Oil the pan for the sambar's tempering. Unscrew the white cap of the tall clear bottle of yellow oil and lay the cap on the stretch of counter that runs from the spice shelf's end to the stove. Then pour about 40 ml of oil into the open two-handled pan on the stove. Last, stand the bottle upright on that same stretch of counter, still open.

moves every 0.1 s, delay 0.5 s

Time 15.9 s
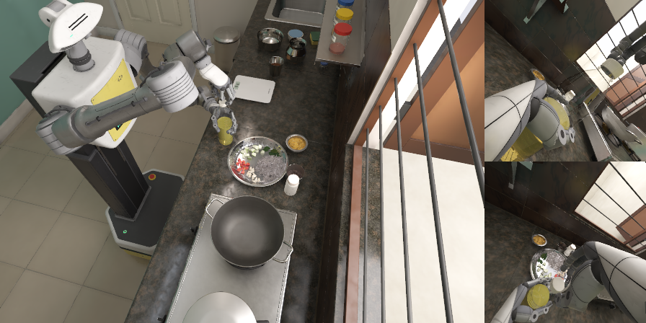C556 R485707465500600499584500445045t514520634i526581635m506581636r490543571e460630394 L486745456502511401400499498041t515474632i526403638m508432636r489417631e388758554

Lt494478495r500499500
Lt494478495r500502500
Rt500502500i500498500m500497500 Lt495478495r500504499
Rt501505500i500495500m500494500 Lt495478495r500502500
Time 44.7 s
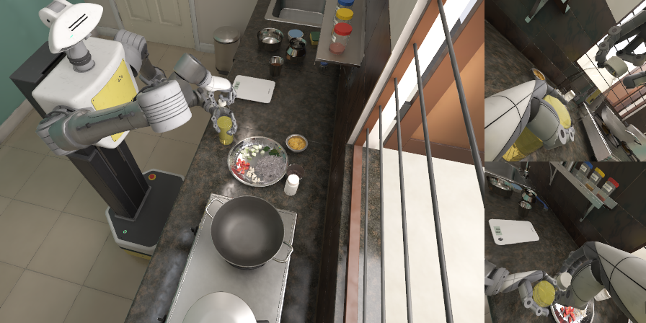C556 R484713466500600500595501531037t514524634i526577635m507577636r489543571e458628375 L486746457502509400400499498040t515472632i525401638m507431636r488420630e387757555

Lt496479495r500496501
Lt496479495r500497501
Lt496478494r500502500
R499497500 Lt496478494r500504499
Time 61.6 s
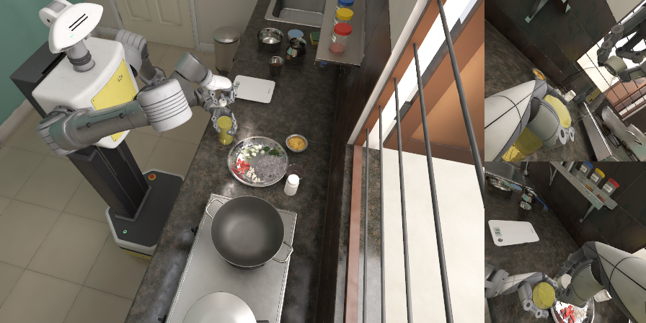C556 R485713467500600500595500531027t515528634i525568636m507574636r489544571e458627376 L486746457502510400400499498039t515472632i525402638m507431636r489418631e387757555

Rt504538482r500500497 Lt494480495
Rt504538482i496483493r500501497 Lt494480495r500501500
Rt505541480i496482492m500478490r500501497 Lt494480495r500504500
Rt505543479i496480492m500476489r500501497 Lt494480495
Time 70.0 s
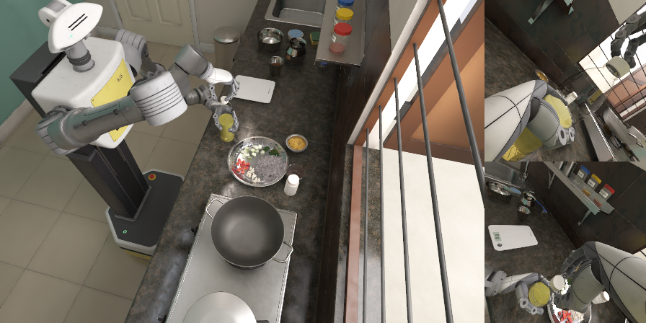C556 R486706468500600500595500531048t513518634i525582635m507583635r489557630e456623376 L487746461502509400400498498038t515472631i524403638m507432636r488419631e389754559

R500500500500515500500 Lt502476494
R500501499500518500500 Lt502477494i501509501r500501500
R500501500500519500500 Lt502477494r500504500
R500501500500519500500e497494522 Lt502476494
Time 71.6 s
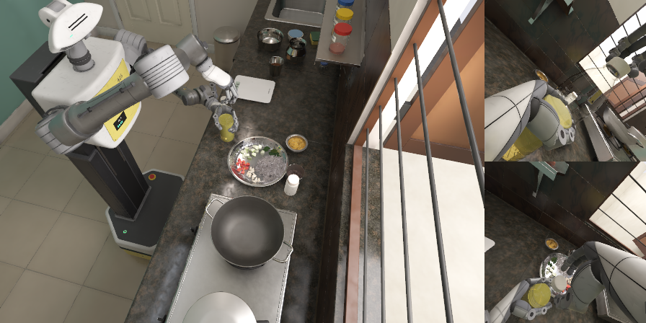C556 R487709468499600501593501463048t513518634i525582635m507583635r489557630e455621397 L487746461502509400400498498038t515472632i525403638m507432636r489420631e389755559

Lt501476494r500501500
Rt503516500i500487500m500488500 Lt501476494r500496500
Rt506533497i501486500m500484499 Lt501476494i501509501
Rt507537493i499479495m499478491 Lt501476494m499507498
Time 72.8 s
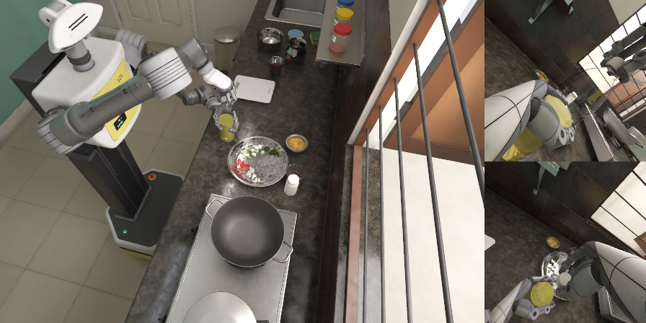C556 R487713469499600501593501463021t516534635i527570635m506572634r489557630e456623398 L487746460502509400400498498039t515472632i525403638m507431636r489421631e389754559

Lt501477494
Lt501476494i501508501r500497500
Lt501477494
Lt501477494
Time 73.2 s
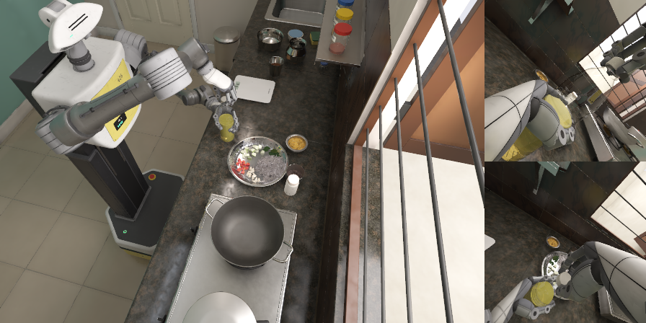C556 R487713469499600501593502462021t516534635i528570634m507572634r489557630e456623398 L488746460502509400400498498038t515471631i525403638m506432636r488417631e389755559

Lt501477494r500503500
Lt501477494r500505500
Lt501477494
Lt501477494r500497500
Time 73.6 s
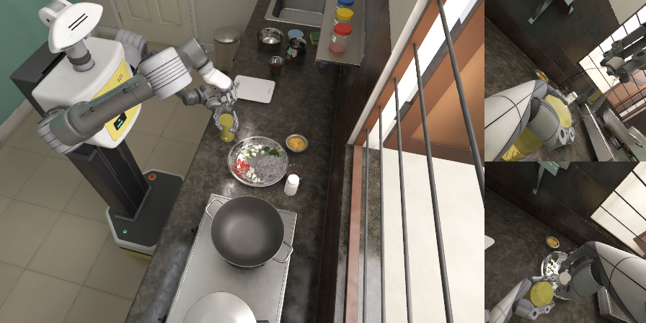C556 R487713469499600500593501462021t516534635i528570634m507572634r489557630e456623398 L488746460502509400400498498038t515472632i525403638m506432636r488420631e389754559

Lt501477494
Rt502510496i501510500m500510500r500514502 Lt501477494
Rt496477497i500513499m500513499r500513501 Lt501477494r500501500
Rt497477497i499512498m500512497r500514501 Lt501477494r500504500
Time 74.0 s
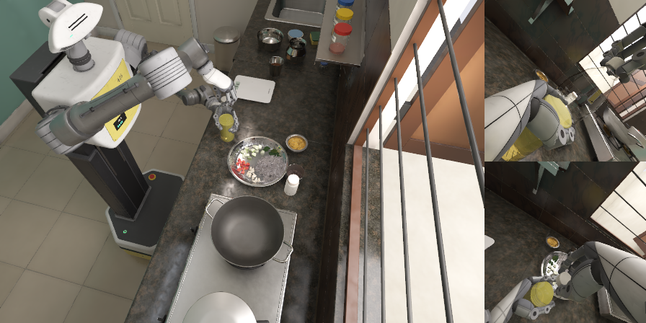C556 R487713469499600500593501462021t516534635i528570634m507572634r489557630e456623398 L488746460502509400400498498038t515472632i525402638m506432636r488420631e389755559

Rt497480498i500510499m500510499r500514500 Lt501477494
Rt499491499i499501501m500500501 Lt500477494r500499500
Rt500499501i498497502m500496503 Lt500477494m500508498r500496500
Rt500503502m500494503 Lt500477494
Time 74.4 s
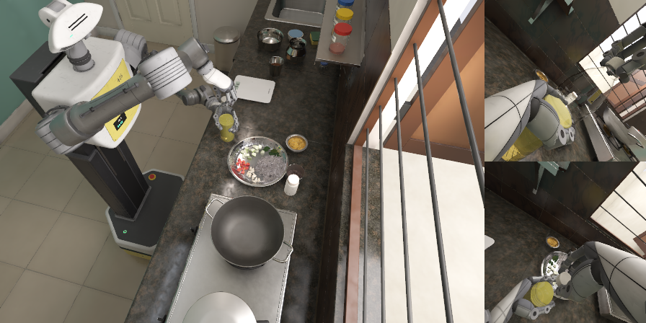C556 R487713469499600500593501462022t516534635i529572635m507574634r489559630e456623398 L488746460502509400400498498038t515472632i525402638m506432636r488417631e389755559

Rt501506501i498497501 Lt500477494r501500500
Rt501505501 Lt500477494r500504500
Lt500477494
Rt500502500i499500500 Lt500477494r499500500
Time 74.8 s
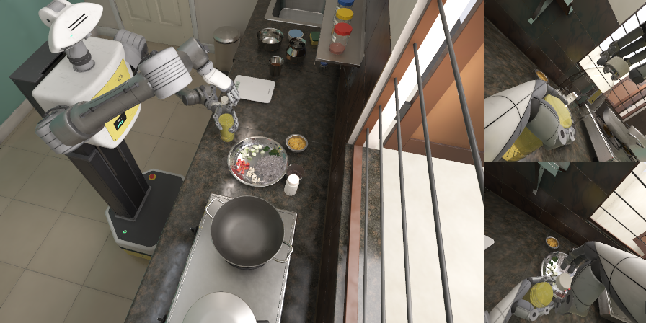C556 R487713469500600500593500462057t513513632i528585633m507587633r489579631e456623398 L487746461502509400400498498039t515472632i525402638m506432636r488421631e389754559

Lt500477494r500496500
Lt500477494
R499499500 Lt500477494r500499500
R499499502 Lt501477494r500504500
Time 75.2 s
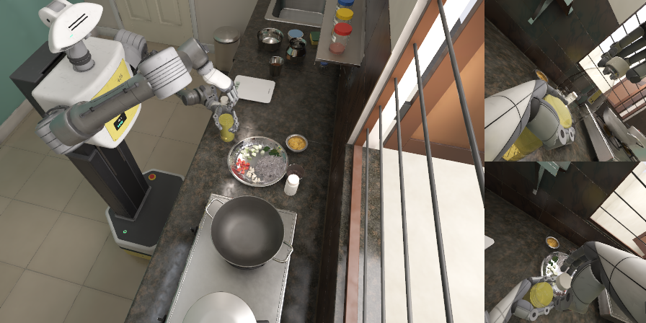C556 R487713469500600500593500462048t513517634i526580635m507581636r489581631e456623398 L487746461502509400400498498039t515472632i525402638m507431636r489419631e389754559

R500499503 Lt501477494
R500500503 Lt501477494r500502500
R500500503 Lt501477494r500497500
Lt501477494
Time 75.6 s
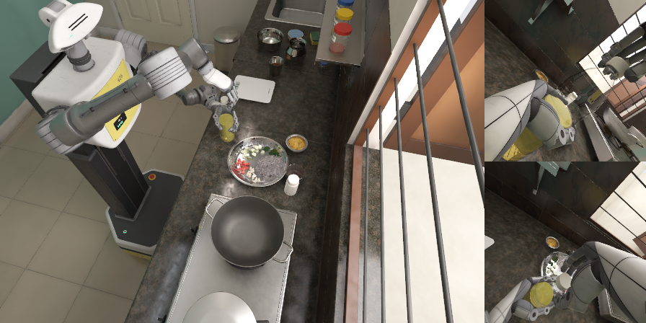C556 R487713469500600500593500462046t513519634i525580635m507581636r489581631e456623398 L487746461502509400400498498039t515472632i525402638m507431636r488417631e389754559

Lt501477494
Lt501477494r500502500
Lt501477494r500504500
Rt502512500i500488500m500488499r500488500 Lt501477494r500503500
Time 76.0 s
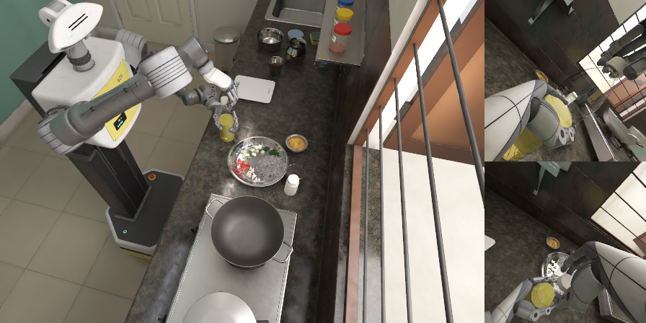C556 R487713470499600500593500462046t513519634i525580635m507581636r489581631e456623399 L487746461502509400400498498039t515472632i525402638m507431636r488421631e389754559

Rt505530499i502488501m499482497r499485499 Lt501477494r500497500
Rt507537493i501487500m499479491r499484499 Lt501477494
R499499499t507538488i499485498m499479490r500484497 Lt501477494
Rt510548477i498485497r501487497 Lt501477494r500503500
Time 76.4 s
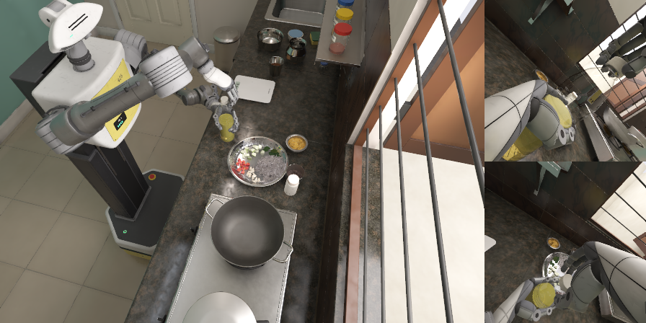C556 R487713471500600500593500462046t513519634i525580635m507581636r489581631e456623400 L487746461502509400400498498039t515472632i525402638m507431636r488418631e389754559

Rt510547476i497483495r501487496 Lt501477494r500505500
Rt510548475i497483494r501483493 Lt501477494r500504500
Rt510546475r501481491 Lt501477494r500497500
Ri497486495r501480489 Lt501477494
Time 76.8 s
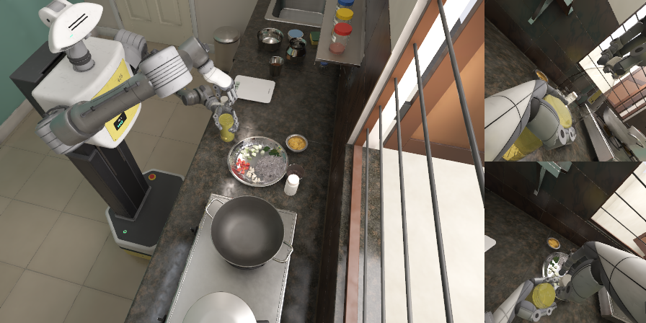C556 R487713471500600500593500462022t516533635i526569636m507574636r488567631e456623400 L487746461502509400400498498039t515472632i525402638m507431636r488418631e389754559

Lt501477494
Rr499491496 Lt501477494r500502500
Rr497484492 Lt501478494r500505500
Rr499479489 Lt501478494m499509497r500503500
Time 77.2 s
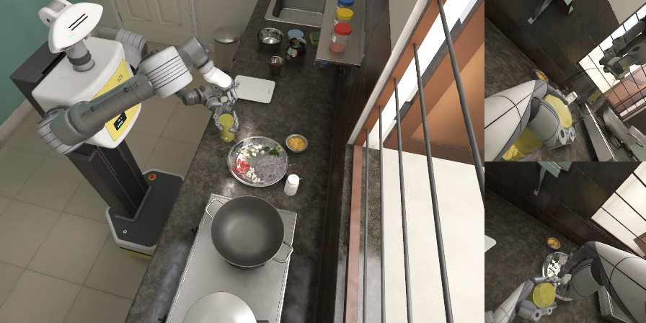C556 R487713471499600500593501462017t516536635i526563636m507574635r488562631e456623400 L487746460502509400400498498039t515472632i526402638m507431636r488421631e389754559

R499499499500498500500r501480489 Lt501477494r500497500
R499499499500492500500r503482488 Lt501478494
R499499499500487500500t509543477m499476490r502493495e501499489 Lt501478494
R498499499500483500500 Lt501478494r500503500
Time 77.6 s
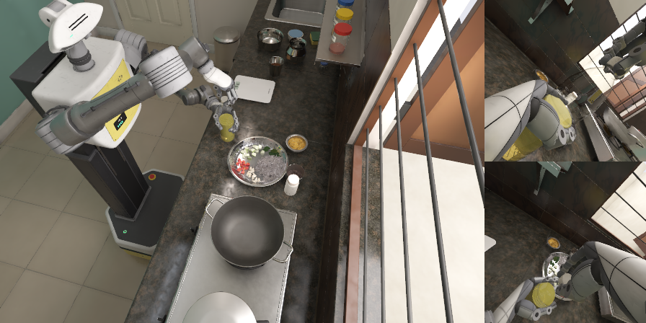C556 R487713471499600500593501462017t516536635i527563636m507574635r489562631e456623400 L488746460502509400400498498039t515472632i526402638m507431636r488419631e389754559

R497499499500481500500 Lt501478494r500505500
R498499499500480500500 Lt501478494r500503500
R499499498501483500500r500518511 Lt501478494r500497500
R499499498501490500500t508536479r500520512 Lt501478495
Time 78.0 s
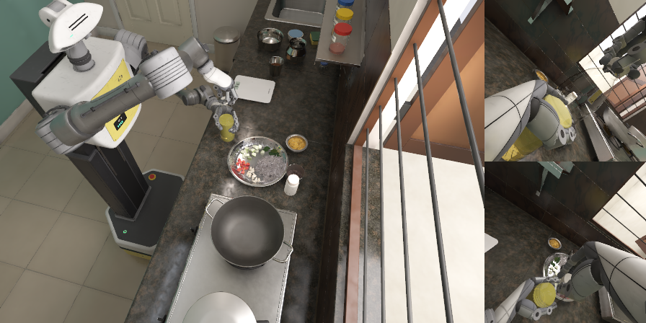C556 R487713471499600500594501467015t516538635i526562636m506576636r489542620e457623398 L488746460502509400400498498039t515472632i525402638m507431636r488418631e389755559

Rt507534481i500501500m501472488r501520512 Lt501478495
R500500500t506530483i500502501r503520511 Lt501478495i500509501r500502500
Ri499497499m501469487r503521511 Lt501478494r500504500
Rt504517491i500498499m501480493r501509505 Lt501478494r500503500
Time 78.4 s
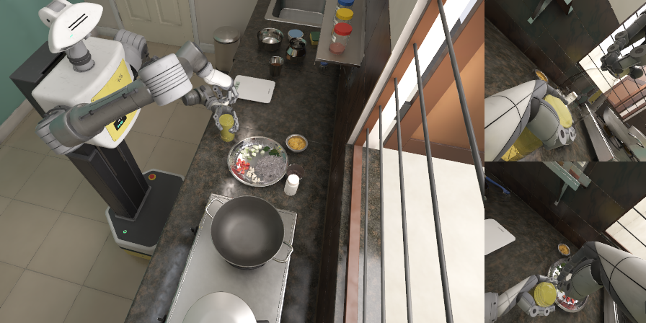C556 R487713471499600500600501491006t517543633i524553633m505578636r489539618e457624392 L488746460502509400400498498039t515471632i525402638m507431636r488421631e389755559

Rt500502499i501501500m500496500r500502501 Lt501479494r500497500
Rt500498499i501503500m500501500r500499500 Lt501479494
Rt500498499i501505501r500500501 Lt500479494
Rt500499499i501503501m500502500 Lt500479494r500503500
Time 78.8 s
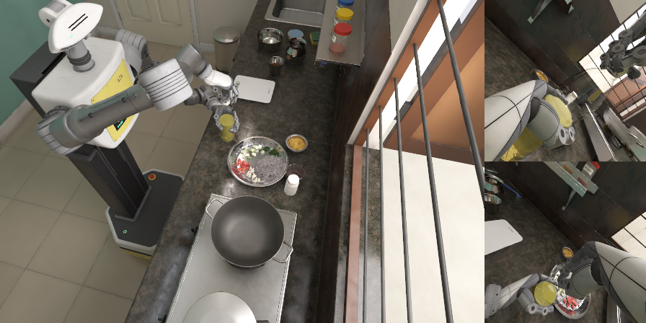C556 R486713471500600499600500499003t518547632i523552632m504581637r489542620e458624390 L488746460502509400400498498039t515471632i525401638m506431636r488419631e390754559

Rt500500499i500503501m500502500 Lt500479494r500505500
Rt499492501i501511502m501503499r500496478 Lt500479494
Rt497485501i501516502m502505498r500499464 Lt500479494r500497500
Rt497480502i501518502m502507499r500504461 Lt500478494
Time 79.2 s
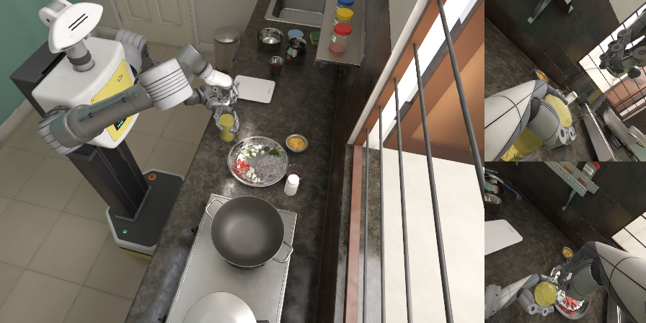C556 R487713471499600500600501499007t518544632i524553632m504581637r489541619e458624389 L488746460502509400400498498038t515471632i525402638m506431636r488418631e390754559

Rt496478501i500516501m502509499r500505480 Lt500478495
Rt498487501i500513501m501510500r500504491 Lt500478495r500501500
Ri500511500m500508500r500502496 Lt501478494r500505500
Ri500506500m500504500r500502496 Lt501477494r500504500
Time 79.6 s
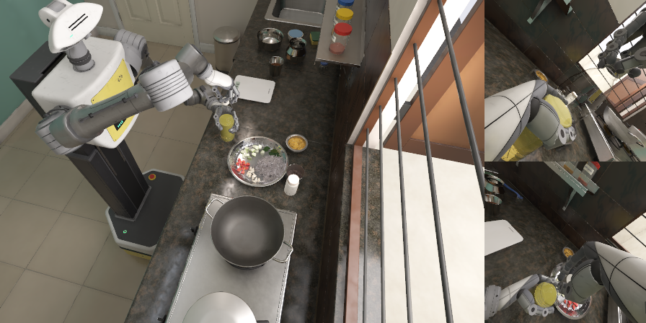C556 R487713471499600500600501500015t517540632i525558634m504583637r489538614e458624389 L488746460502509400400499498038t515471632i525402638m507431636r488421631e389754559

Rt500501500 Lt501477494r500498500
R499499499m500498500r500501499 Lt501478494
Lt501478494
Rm500497500 Lt501478494r500501500
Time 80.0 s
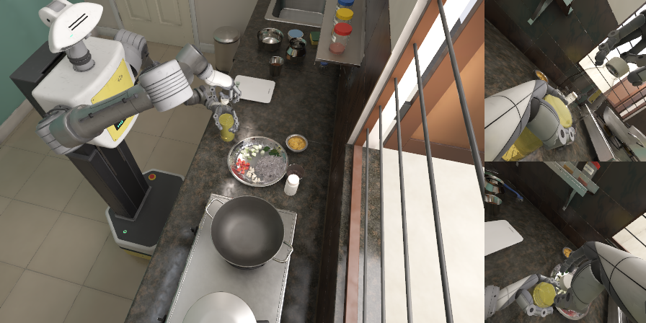C556 R487713471499600500600501500055t513516634i526580636m507593635r489541576e458624389 L487746461502509400400499498039t515472632i525402638m507431636r488417631e389754559

R499498498m500497500 Lt500478495r500504500
Rm500497500 Lt500478495r500503500
R498498498m500497500 Lt500478494r500498500
Rm500497500 Lt501477494
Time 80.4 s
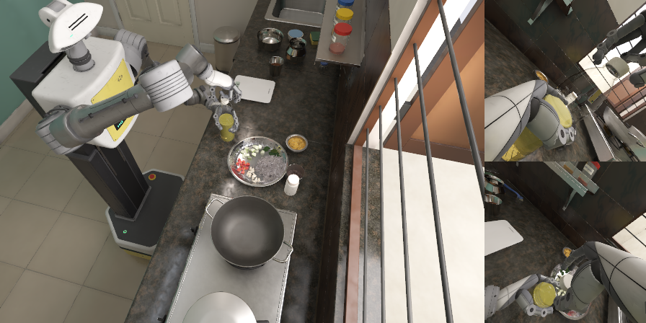C556 R487713471499600500600501500060t513516634i526586636m507597635r489543572e458624389 L487746461502509400400499498039t515472632i525402638m507431636r488418631e389754559

Rm500497500 Lt501477494
R499499499m500497500 Lt500478494r500501500
Rm500497500 Lt501478494r500504500
Rm500497500 Lt501478494
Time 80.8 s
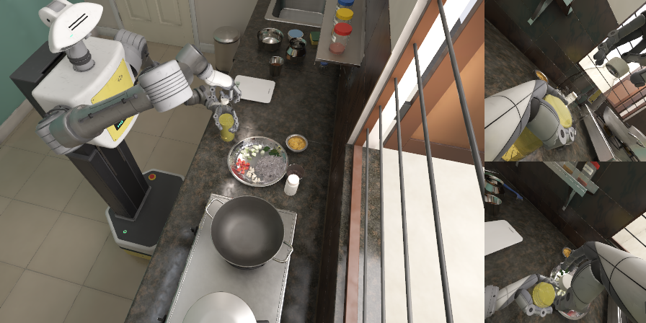C556 R487712470499600500600501500058t513516634i526586636m507593635r489543572e458624388 L487746461502509400400499498039t515472632i525402638m507431636r488421631e389754559

Rm500497500 Lt500478495r500498500
Lt500478495
Lt500478494
Lt501477494m499508498r500501500
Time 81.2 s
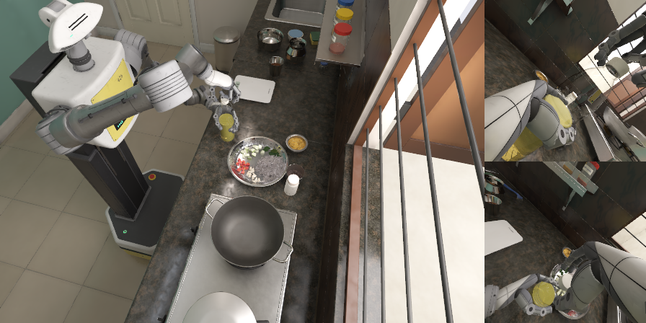C556 R487712470499600500600501500056t513516634i526586636m506590636r489543572e458624388 L487746461502509400400499498039t515472632i525402638m507431636r488418631e389754559

Lt501477494r500504500
Lt500478494
Lt500478494m500509497r500498500
Lt500478494
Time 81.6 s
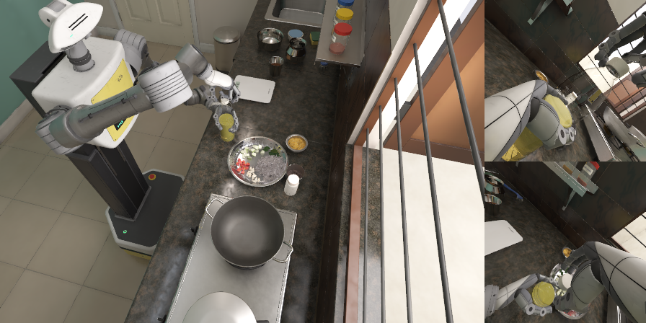C556 R487712470499600500600501500054t513516634i526586636m506586636r489543572e458624388 L487746461502509400400499498039t515472632i525402638m507431636r488418631e389754559

Rt500502500i500497500m500497500 Lt500478494
R500500497t501504500i500495500m500495500 Lt500478494r500501500
R501501496t501504500i500495500m500495500 Lt500478495r500504500
R501502495t501504500i500494500m500495500 Lt500478495
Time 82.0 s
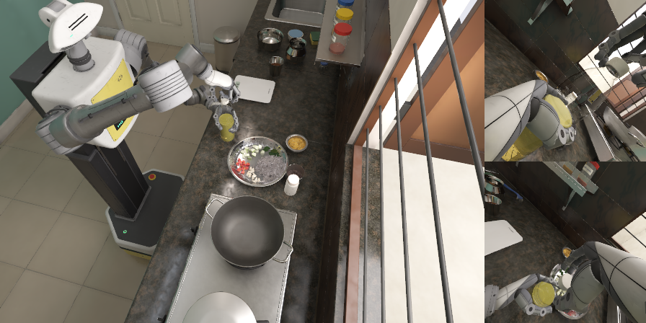C556 R487712470499600500600501500054t513516634i526586636m506586636r489543572e458624388 L487746461502509400400499498039t515472632i525402638m506431636r488421631e389754559

R500502496t501504500i500494500m500495500 Lt500478494r500498500
Rt501504500i500494500m500495500 Lt501477494
Rt501504500i500494500m500495500 Lt501477494
Rt501504500i500494500m500495500 Lt500478494r500501500
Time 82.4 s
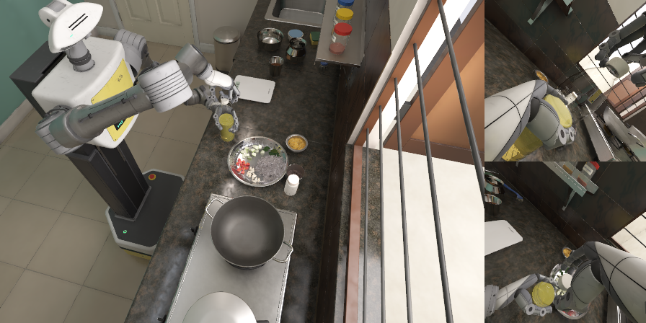C556 R487712470499600500600501500050t513518634i526583636m506584636r489543572e458624388 L487746461502509400400499498038t515471632i525402638m507431636r488418631e389754559

Rt501504500i500494500m500495500 Lt501478494r500504500
Rt501504500i500494500m500495500 Lt501478494
R499499499t501504500i500499499m500494499 Lt501478495r500498500
Rt501504500m500494499 Lt501478495
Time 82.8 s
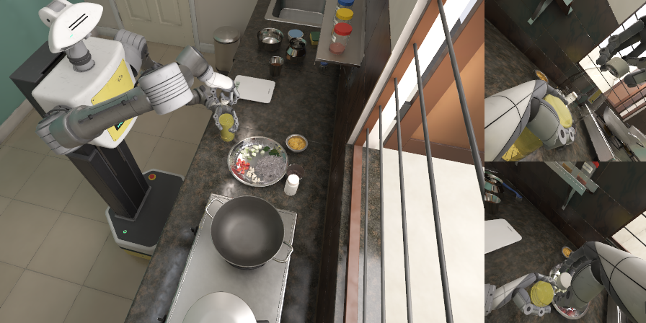C556 R487713469499600500600501500038t514522634i526576636m506577636r489543572e458625387 L487746461502509400400499498039t515472632i525402638m507431636r488418631e389754559

Rt501515496i498489497m500493497r500500498 Lt501478494
Rt503533488i497480494m500485493r500500497 Lt501477494i500507501r500501500
R499499499t504539483i497477492m499481490r500500497 Lt501477494r500504500
Rt504538484r500500497 Lt501478494
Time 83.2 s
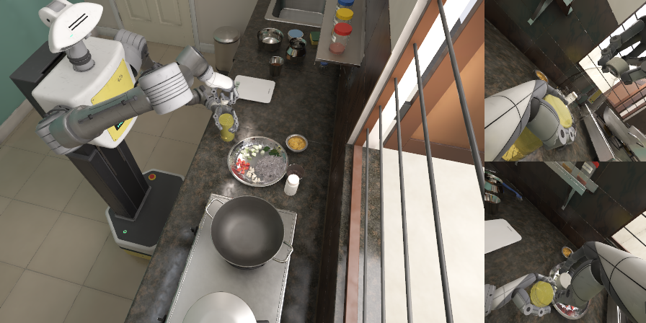C556 R487713469499600500600501500028t515527634i526570636m506571636r489543572e458625387 L487746461502509400400499498039t515472632i525402638m507431636r488421631e389754559

Rt505543479i495474490m499478489r500500497 Lt501478494r500498500
Rt506547475i494472488m500476488r500500497 Lt501478494
Rt507551471i494469486m499473486r500500497 Lt501478495
Rt506547475i496471487m500476488r500501497 Lt501478495r500501500
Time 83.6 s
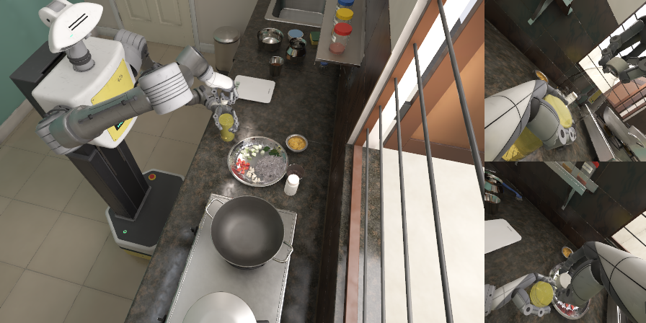C556 R487713469499600500600501500023t515530634i526569636m507569635r489543570e458625387 L487746461502509400400499498039t515472632i526402638m507431636r488418631e389754559

Rt507551471i496468486m501474486r500501497 Lt501478495r500504500
Rt506547475i494472488m498476488r500501497 Lt501477494
Rt507551470i491472487m498473485r500501497 Lt501477494r500498500
Rt507551470 Lt501477494
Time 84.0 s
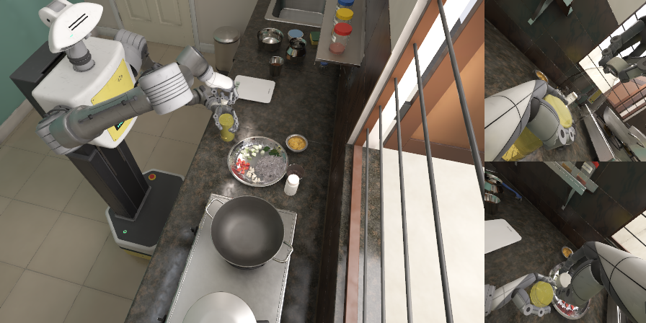C556 R487713469499600500600501500022t515531634i525569636m505568635r489543566e458625387 L487746461502509400400499498039t515471632i526402638m507431636r488418631e389754559

Rt507552470r500501499 Lt501477494
Rt507551470r500502499 Lt501477494m499508498r500501500
Rt506547475i495472487m498476487 Lt501477494r500504500
Rt505541481i496476490m499479490r500501499 Lt501478494
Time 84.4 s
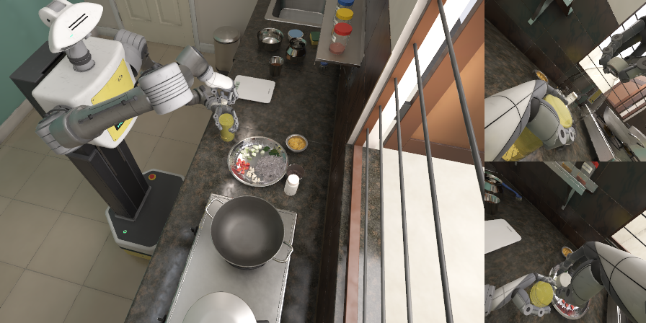C556 R487713468499600500600501500021t515531634i529566636m507569635r489545563e458625387 L487746461502509400400499497039t515472632i526402638m507431636r488421631e389754559

Rt505541481 Lt501478494r500498500
Rt506546477i492475489m495476488 Lt501478494
Rt507550472i494471487m496474486 Lt501478494m499509497
Rt507551472 Lt501478494r500501500
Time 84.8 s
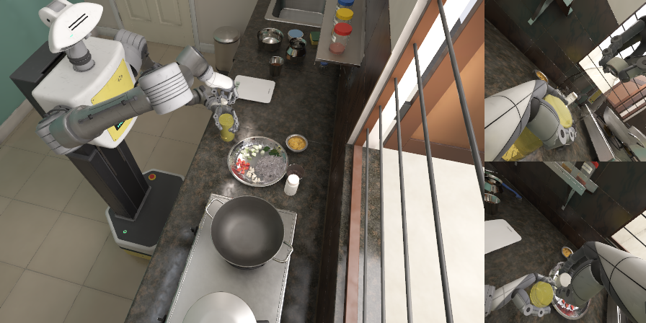C556 R487713469499600500600501500021t515531634i526568636m507569635r489546560e458625387 L487746461502509400400499498039t515472632i526402638m507431636r488418631e389754559

R499499500t507549473m503476487 Lt501478494r500504500
R499499501500497500500t507551471i496469486m501474486e499498501 Lt501478495
R499499501500488500500t507552471 Lt501478495r500498500
R499499500500475500500t507550471i496470486m500475486 Lt501478495
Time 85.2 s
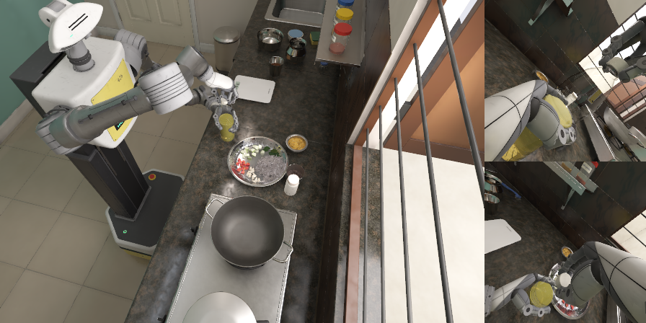C556 R487713469499600500600501499022t515530634i526568636m506569635r489547560e458625387 L487746461503509400400499497039t515471632i526402638m507431636r488418631e388755559

R499499498500460500500t505544478i496474489m502479489e502511461 Lt501477494
R499499498500453500500t505545477i496473488m502478488 Lt501477494r500501500
R498499499501459500500t506548473i494469485m502477487 Lt501477494i500508501m500508498r500504500
R499498500501471500500t506550471i493467484m504478487 Lt501478494
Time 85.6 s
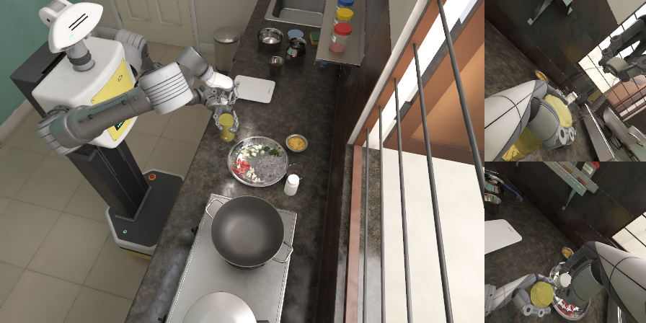C556 R487713469499600500600500502021t515530634i525568636m505568635r489547559e458624387 L487746461502509400400499498039t515472632i525402638m506431636r488421631e389754560

R499498500501485500500t506549472i496464483m506478488 Lt501478494r500498500
Rt505548472 Lt501478494
R498499500500498501500t505548473i494467484m502477487 Lt501478494
R499499499t503542479i493471488m501480490 Lt501478494r500501500
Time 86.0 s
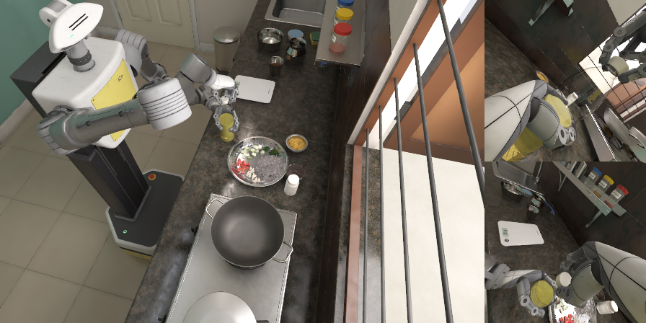C556 R487713469500600499588501548019t516532633i528569636m501565634r489547559e458627374 L488746461503509400400499497039t515472632i525402638m506431636r488418631e388755559

Rt503541480i493472488m501481490 Lt501478494r500504500
Rt503542479 Lt501478494
R498499499500497500500t502537484i496474489m501483492 Lt501478495r500498500
R498499499500490500500t501537484e498495499 Lt501478495
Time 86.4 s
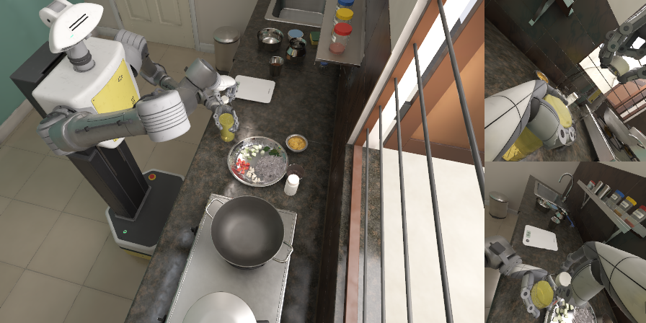C556 R488713469500600500573500569019t516532633i528569636m505566635r489547559e458629369 L488746461503509400400499497039t515471632i525402638m507431636r488418631e388755559

R498499499500481500500t501536484 Lt501478494
R498500498499471501500t501537484 Lt501477494r500501500
R498500498499466501500t502540482i495473489m501482491 Lt501477494r500504500
R500499499500469500500t503544478i494470487m501480490r500500501e494485512 Lt501478494
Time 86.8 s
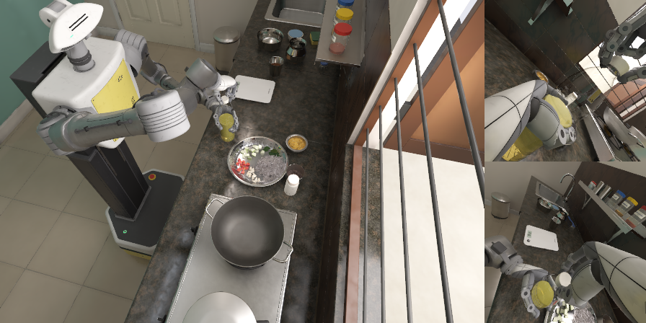C556 R488713469500600500572500570021t516532633i526569636m505567635r489547559e458629369 L488746461502509400400499498039t515471632i525402638m507431636r488421631e389754560

R500499500501472499500t504549473i494468485m501477488e509521492 Lt501478494r500498500
R499499498500473500500t505550471i492468484m500477487e521553477 Lt501478494
R498499496499472501500t505550471i491468484m501477487 Lt501478494m499509497
R499499497499472501500t505550471m505478487 Lt501478495r500501500
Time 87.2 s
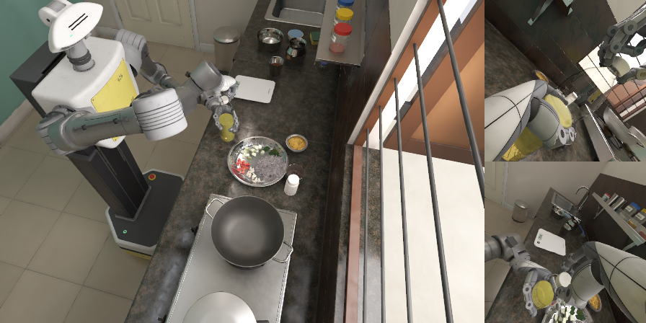C556 R487713469500600499552501586021t515531633i527569636m505567635r489547559e456625368 L487746461502509400400499498039t515472632i526402638m507431636r488418631e389754560

R497499500500475500500t504550472 Lt501478495r500504500
R497499500500480500500t504550472m502478488 L499502501t501478495m499508498
R498499499499488500500t504550472 Lt501477494r500498500
Rt502544478i495470486m503481490r500500499 Lt502477494
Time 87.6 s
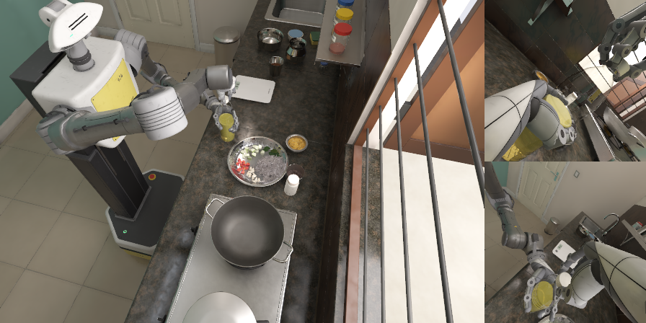C556 R488713469500600500512500599019t516532633i526569636m500564634r489547560e458631367 L488746461502509400400499498039t515471632i525402638m507431636r488418631e389754559

Rt500537484i496473489m505484492 Lt502477494
R499499499500500500500t500538483 Lt501477494r500501500
Rt501544478i493471487 Lt502477494r500504500
Rt503549473i486472486m498479490 Lt502477494
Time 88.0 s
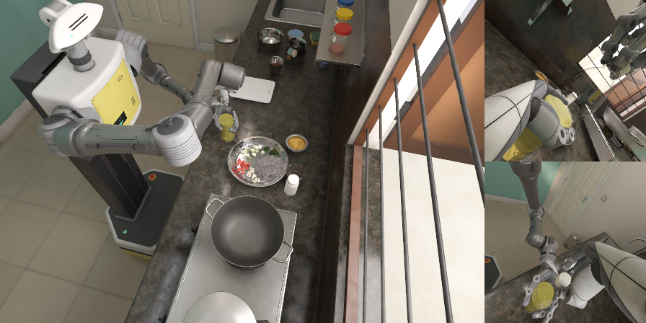C556 R487713469500600500477500597020t515531633i526569636m503565634r489547560e464648365 L487746461502509400400499498039t515472632i526402638m507431636r488421631e389754559

Rt504549473i487471485 Lt502477494r500498500
Rt504549473r500500501 Lt502477494
Rt504549473 Lt502477494
Rt504549473 Lt502477494r500501500
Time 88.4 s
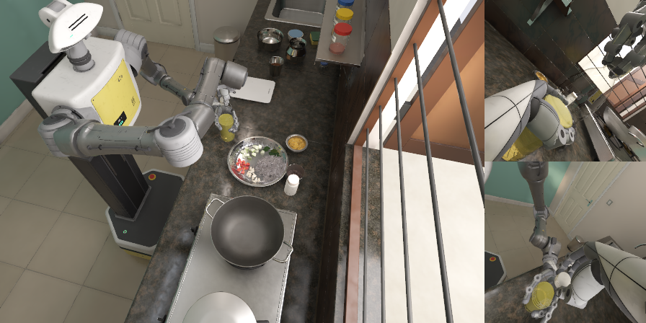C556 R487713468500600500473500596019t515531634i534564635m508567635r489547560e464649365 L487746460503510400400500497039t515472632i526403638m506431636r488418631e388754559

Rt501527490i495483494m499489495 Lt502477494r500504500
Rt500501500i500499500m500499500r500500499 Lt502477494
R499500499500496500500t500499500i500501500m500501500 Lt502477494r500498500
R499500499499489500500 Lt502477494i499507500
